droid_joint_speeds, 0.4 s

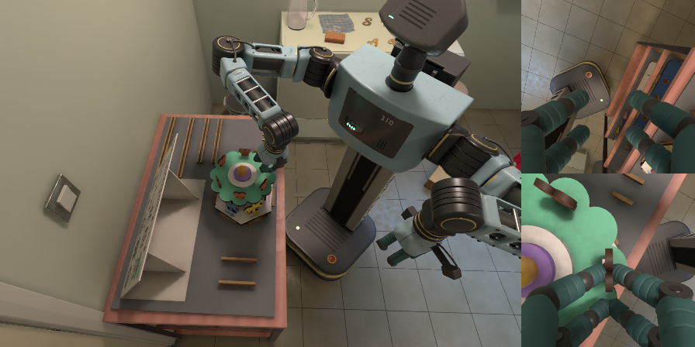R joints 104 46 -95 126 -78 101 98, 346 -166 189, -7 -22 -97, -95 31 0, 0, tips 19 -7 130, 19 8 130, -19 5 130, -19 -4 131. L joints 117 68 -86 122 -66 108 34, 359 250 307, 0 0 -100, 91 -41 0, 33, tips 19 25 131, 19 -25 131, -19 -25 131, -19 25 131. Torso joints 733. Base. Camera 717 186 936, -37 -39 -84, -72 69 0

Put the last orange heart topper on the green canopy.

[0.00, 0.01, 0.00, 0.00, -0.01, 0.00, -0.01, 1.00, 0.000, 0.000, 0.000, 0.000, 0.000, 0.000, 0.000, 0.000, 0.000, 0.000, 0.000, 0.000, 0.00, 0.00, 0.00, 0.00, 0.00, 0.00, 0.00, 0.70, 0.000, 0.000, 0.000, 0.000, 0.000, 0.000, 0.000, 0.000, 0.000, 0.000, 0.000, 0.000, 0.000, 0.000, 0.000, 0.000]
